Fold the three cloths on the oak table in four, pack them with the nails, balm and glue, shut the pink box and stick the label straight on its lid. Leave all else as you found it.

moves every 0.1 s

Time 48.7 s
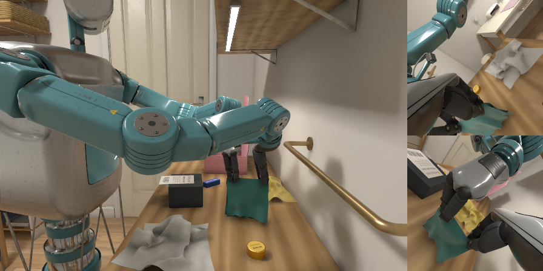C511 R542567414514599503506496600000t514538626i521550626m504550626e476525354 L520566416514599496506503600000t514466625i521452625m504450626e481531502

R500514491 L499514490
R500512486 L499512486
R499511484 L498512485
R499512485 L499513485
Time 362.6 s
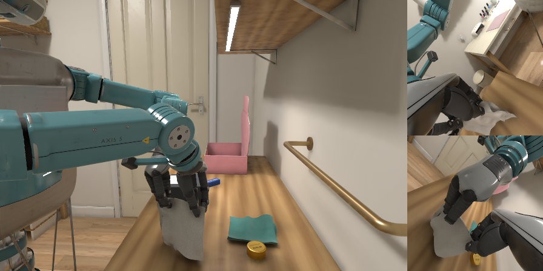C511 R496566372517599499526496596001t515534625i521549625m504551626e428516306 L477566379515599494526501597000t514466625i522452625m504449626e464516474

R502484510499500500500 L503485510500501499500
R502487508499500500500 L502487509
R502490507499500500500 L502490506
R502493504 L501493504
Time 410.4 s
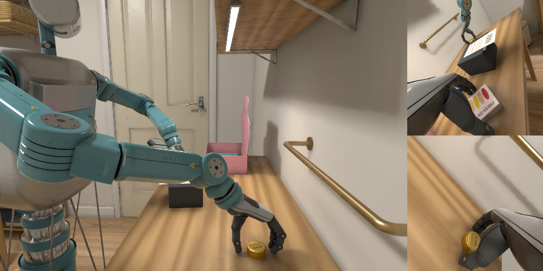C511 R529593376505600500600495503064t515507624i521586625m504586625e440525344 L476593486501600499430502571085t515503624i521403625m504403626e422522562

hold
Ri500495500m500495500 Lt500495500i500506500m500505500
Rt500504500i500495500m500495500 Lt500495500i500506500m500506500
Rt500504500i500495500m500495500 Lt500495500i500506500
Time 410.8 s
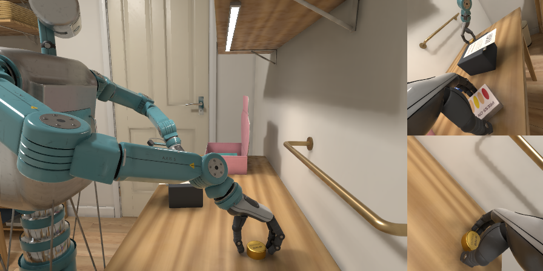C511 R529593376505600500600495503050t515514625i521579625m504579625e440525344 L476593486501600499430502571070t515496624i521412625m504411625e422522562

Rt500504500i500495500m500495500 Lt500495500i500506500m500505500
Rt500504500i500495500m500495500 Lt500495500i500506500m500505500
Rt500504500i500495500m500495500 Lt500496500i500506500m500505500
Rt500504500i500495500m500495500 Lt500496500i500506500m500505500
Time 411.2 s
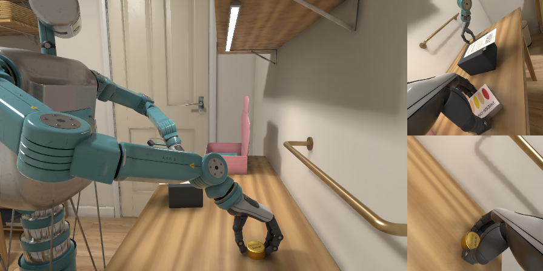C511 R529593376505600500600495503040t515518625i521573625m504573625e440525344 L476593486501600499430502571059t515491624i521419625m504417625e422522562

Rt500499500i500495500m500495500 Lt500501500i500500501m500505500
Rt500504499i500498499m500500499 Li500499500m500505500
Rt501512498i500495499m500499499 Lt500499500i500501500m500499500
Rt501520496i499491498m500497499 Lt501491500i500505500m500501500
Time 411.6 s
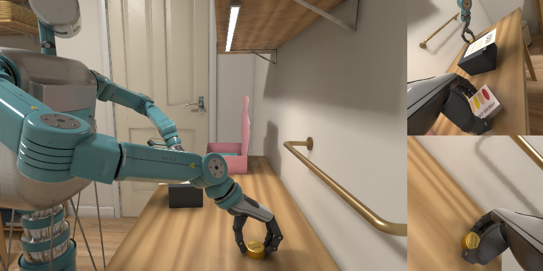C511 R529593376505600500600495503038t515520624i521572625m504572625e440525344 L476593486501600499430502571058t515492624i521419625m504419625e422522562

Rt501519496i499489498m500495499 Lt501484499i499510499m500503499
Rt501518496i499487497m500493498 Lt501480498i499512498m500506499
Rm501492498 Lm500506499
Lt501480498i500514498m500508499
hold
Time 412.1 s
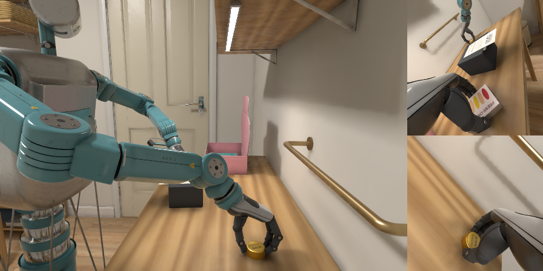C511 R529593376505600500600495503036t515520624i521571625m504572625e440525344 L476593486501600499430502571054t515490624i521421625m504420625e422522562

hold
R500492500 L500492500
R499483500 L500483500
R497472501 L501474499500498500500
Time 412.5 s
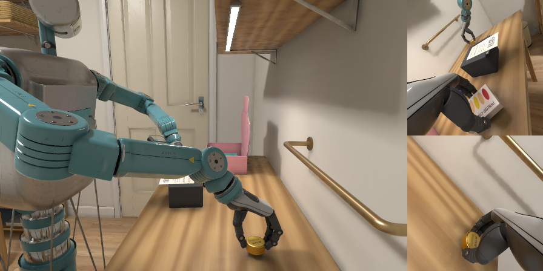C511 R529588376505600500600495503036t515520624i521571625m504572625e440524343 L476588486501600499430502571054t515490624i521421625m504421625e421520562

R494465504 L503468497500495500500
R490465510 L509467493500492500500
R486469517e498485490 L514471488500490500500e515495493
R484473522 L519475485500489500500
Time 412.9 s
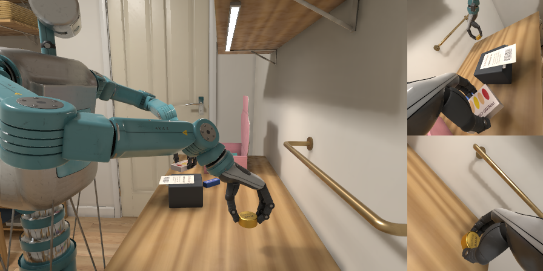C511 R525576380505600500600495502036t515520624i521571625m504572625e439518338 L479577483502600499423502564054t515490624i521421625m504421625e424517562

R483476525 L522477483500488500500
R482480527500499501500 L523479483500487500500
R481482529501498501500 L524481484500486500500
R481485531501498501500 L526483485500486500500
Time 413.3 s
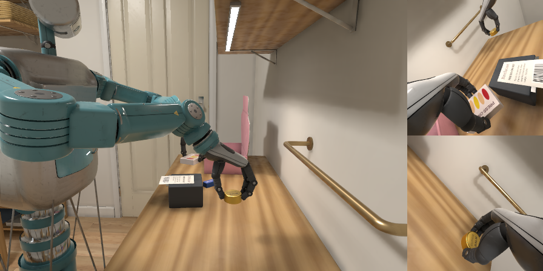C511 R516566393505600500600495504036t515520624i521571625m504572625e439515337 L490567475501600499411501546054t515490624i521421625m504421625e434518554

R481487531500498501500 L525485485500486500500
R483490529500497501500e507495509 L523488486500488499500
R486493526 L521492488500490499500
R489497520500499501500 L516495491500492499500
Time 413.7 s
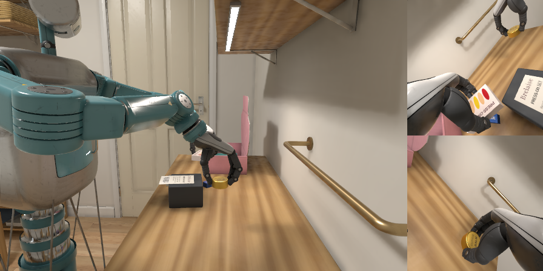C511 R510562404504600500600496507036t515520624i521571625m504572625e442514341 L500562470501600499405502530054t515490624i521421625m504421625e443519545

R492499515500499501500 L511497494500494500500
R496499508 L506498497
hold
R500500500 L500500500
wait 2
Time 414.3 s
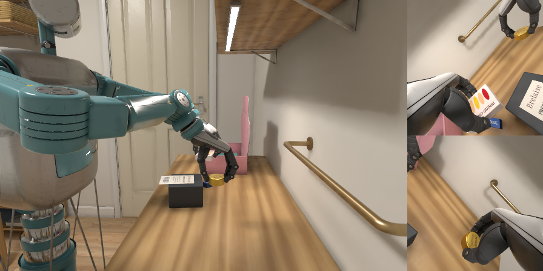C511 R508562407503600501600497508036t515520624i521571625m504572625e443514343 L502562469502600499404502527054t515490624i521421625m504421625e445519542

hold
B500501500
B501506500
B503515500
B504526500
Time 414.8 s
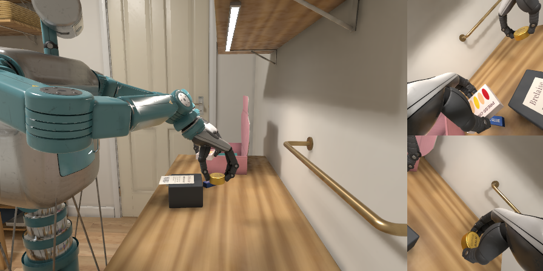C511 R509562411503600501600497508036t515520624i521571625m504572625e443514345 L503562473502600500404502527054t515490624i521421625m504421625e446519545

B506536500
B508545500
B509552501
Lt500480498i499512499m501506499 B509557501
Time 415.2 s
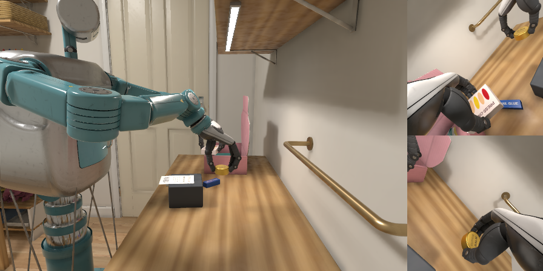C511 R514562432503600501600497508036t515520624i521571625m504572625e448514364 L508562494502600500404502527054t515490624i521421625m504421625e450519563

B510562500
B511565500
B511565500
B511564501
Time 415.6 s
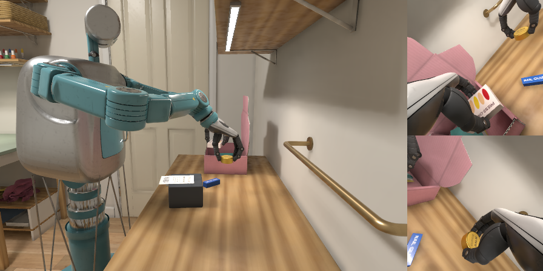C511 R521562460503600500600497508036t515520624i521571625m504572625e454514392 L514562522502600499404502527054t514490624i521421626m504420625e456519591

B510561501
B509556500
B508550500
B507543500
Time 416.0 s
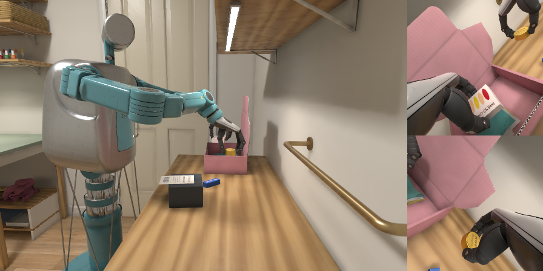C511 R526562484503600500600497508036t515520624i521571625m504572625e460514417 L520562546502600499404502527054t514490624i521421626m504420625e462519616

B506534500
B505524500
B503513500
hold
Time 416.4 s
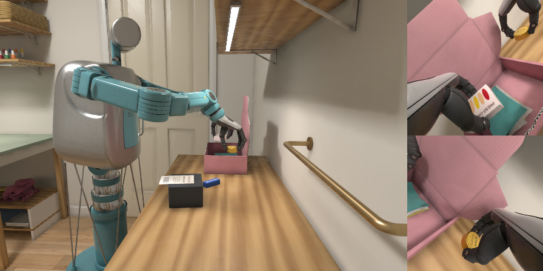C511 R529562493503600500600497508036t515520624i521571625m504572625e463514428 L522562555501600499404502527054t514490624i521421626m504420625e465519628

hold
hold
hold
hold
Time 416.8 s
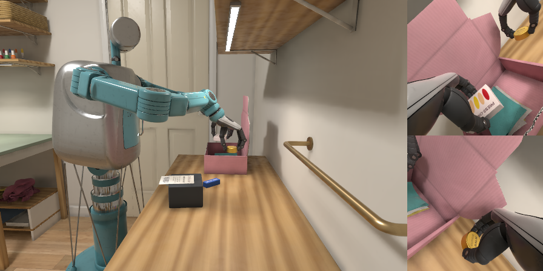C511 R528562493503600501600497508036t515520624i521571625m504572625e463514428 L522562555502600499404502527054t514490624i521421626m504420625e465519627

hold
Lt502480498m500507499
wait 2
L502504499500498500500
L505508498500497500500
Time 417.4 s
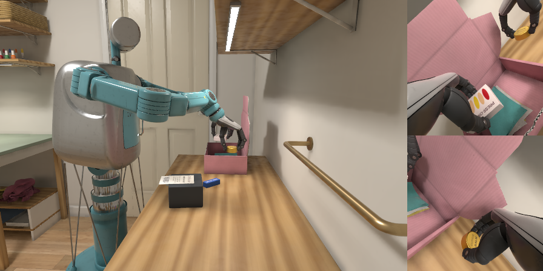C511 R528562493503600501600497508036t515520624i521571625m504572625e463514428 L522562555502600499404502526054t515489625i521421626m504420625e465519627

L508514497500495500500
L510518497500493500500
L508521496500492500500
Rt502518496m500493498 L507521497500492499500
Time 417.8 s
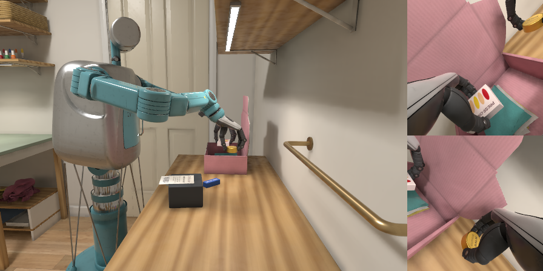C511 R528562493503600501600497508036t515520624i521571625m504572625e463514428 L526569553501600500401501517054t515489625i521421626m504420625e466523623

L505522497500493499500
L504522498500494500500
L502523498500496500500
L501522499500497500500
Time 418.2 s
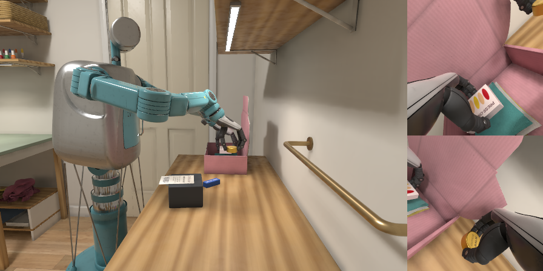C511 R528562493503600501600497508036t516520624i521571625m504571625e463514428 L528579552502600500400502508054t515489625i521421626m504420625e466528619

L500521499
L500518500e499505498
L500514500500500499500
L500508500
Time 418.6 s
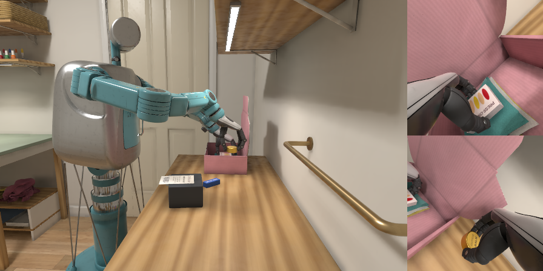C511 R528562493503600501600497508036t516520624i521571625m504571625e463514428 L528586552502600500400502506054t515489625i521421626m504420625e466531618

L499504499
L500501500
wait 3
L500500500t501490499i500506499m500503499
Lt499500500i500501500m500501500
Lt500501500i500499500m500499500
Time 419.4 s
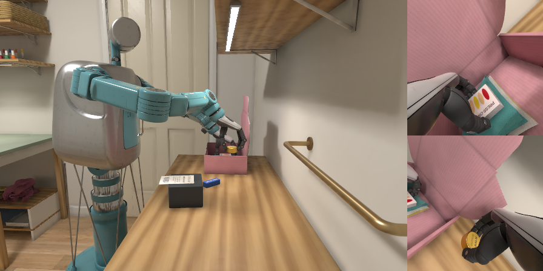C511 R528562493503600501600497508036t516520624i521571625m504571625e463514428 L528587552502600500400502506055t515490624i521420626m504420625e465532618

Lt500501500i500498500m500498500
Lt500501500i500498500m500497500
Lt500502500i500497500m500497500
Lt500507500i500491500m500492500
Lt501506500
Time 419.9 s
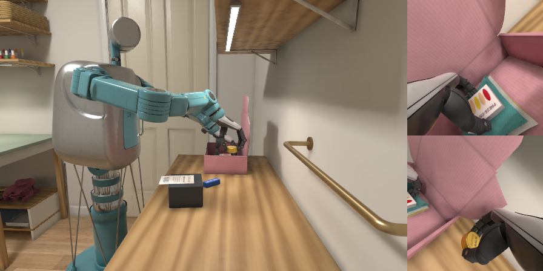C511 R528562493503600501600497508036t516520624i521571625m504571625e463514428 L528588552502600500400502506065t514495625i521415626m504415625e465532618

Lt501503500
Lt500499500
Lt500499500
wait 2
R500500503500501500500 L500493500
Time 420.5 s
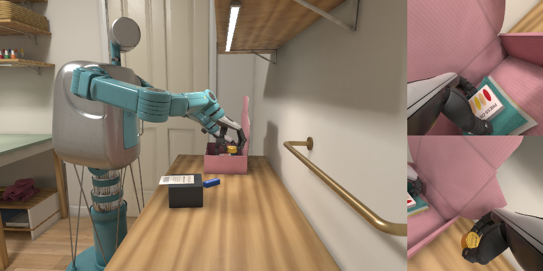C511 R528562493503600501600497508036t516520624i521571625m504571625e463514428 L528587552502600500400502506072t515497625i521409626m504410625e465532618

R500500508500503499500 L500485500
R501500514500505499500 L500476501
R501500518500507499500 L499471502
R502500524500506499500 L498468506500502500500
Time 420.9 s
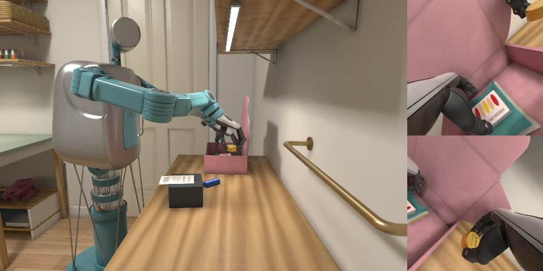C511 R529562499505600500600495500036t516520624i521571625m504571625e466515433 L527577552502600500400502507072t515497625i521409626m504410625e466528619

R502501528499504499500 L497469510500505501500
R502501529t500518496 L494475518500507501500e494482522
R502502527 L492480524500507500500e488483527
R502502524 L491484528500507500500
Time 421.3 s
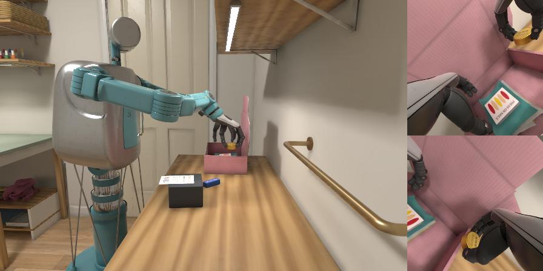C511 R530562511505600499600495498036t515520624i521571625m504572625e469516444 L525567561502600500401502516072t515497625i521409626m504410625e464522628

R502504523 L491486529500507500500
R503507522 L491489530500509501500
R503509521e503502520 L491490530500511501500
R502513518e502504517 L492492528500511500500
